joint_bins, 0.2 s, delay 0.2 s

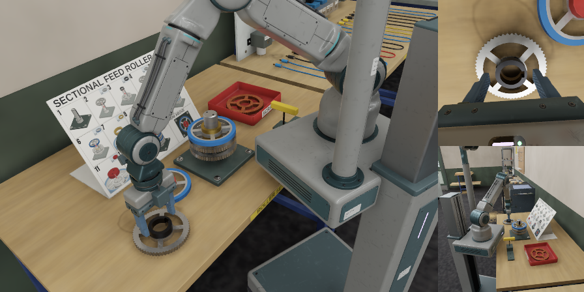R joints -70 48 19 98 -23 38 81, 124 530 45, 0 -1 -100, 33 -94 0, 74. Torso joints 564. Base. Camera -475 663 682, 71 -37 -59, -51 -86 -7

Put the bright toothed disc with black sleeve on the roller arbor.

127 132 126 128 127 124 129 171 128 128 128 128
